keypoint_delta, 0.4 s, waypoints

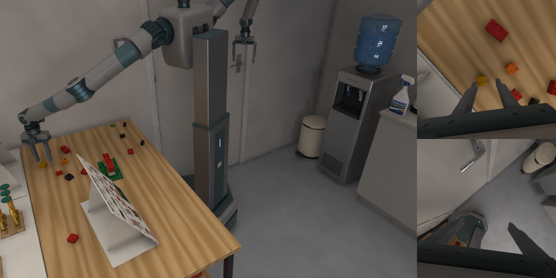R 244 703 2161, 0 100 0, 96 0 -26, 128. L -880 980 1366, 1 100 2, 100 -1 5, 54. Base. Camera 1030, 0 53 85, 100 0 0

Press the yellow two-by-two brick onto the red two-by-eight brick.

R500500500500500500500500500 L485506506496501498497499492 B500500500
